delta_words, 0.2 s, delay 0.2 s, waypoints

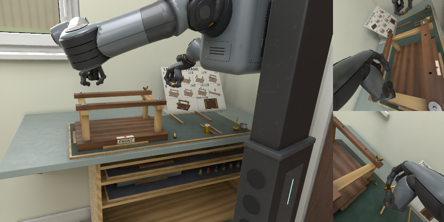R 37 211 1078, -9 99 7, -59 -12 80, 2, tips 17 31 107, 25 56 109, 6 44 66, -13 41 59. L -295 195 948, 0 100 -2, -53 -1 -85, 14, tips 17 -25 108, 26 -67 109, 6 -44 75, -13 -40 67. Base. Camera 432, 1 29 96, 100 -4 0

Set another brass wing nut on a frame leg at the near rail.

R left 52 down 4 near 95 tipaway 0 close 2t501504499i499496498m500500500r500500500 L up 1 tipaway 0 open 1t500500500i500500500m500500500r500500500 B500500500
